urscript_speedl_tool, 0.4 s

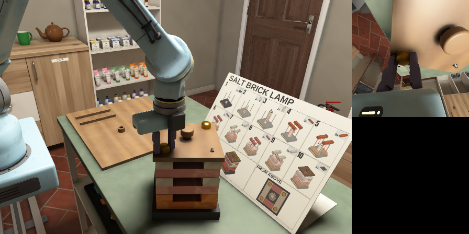R -9 337 517, 0 100 1, 89 0 46, 25. Base. Camera 544, 1 46 89, 100 -2 0

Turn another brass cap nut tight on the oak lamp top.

speedl(in_tool([-0.023, -0.012, 0.000, -0.01, 0.00, 2.16]), a=5)
rq_move(255)
set_base([0.000, 0.000, 0.000])
